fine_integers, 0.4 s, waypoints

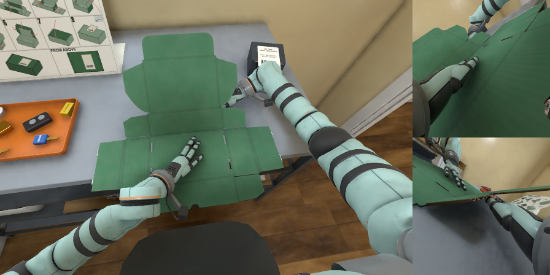R 528 -117 794, -26 41 -88, -1 91 42, 23, tips 44 88 63, 22 120 82, 4 126 89. L 348 3 780, 14 -26 -96, -88 41 -24, 31, tips 47 -87 62, 24 -125 75, 6 -136 75. Base. Head -8 50. Camera 157 -11 1303, 50 -9 -86, -14 -99 2
52824,-11733,79447,986,-28130,-6219,2284,4409,8771,6315,2241,12024,8164,362,12604,8930,34773,281,78035,16264,-26224,4604,3081,4676,-8731,6248,2394,-12507,7492,566,-13637,7465,0,0,0,-1389,8646

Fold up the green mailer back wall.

52863,-11724,79558,1010,-28131,-6230,2400,5187,8677,5883,2198,11984,8202,362,12889,8546,34811,380,76821,16216,-25963,3523,1487,4630,-8715,6262,1971,-11368,8556,-148,-11824,9340,3,1,0,-1385,8647
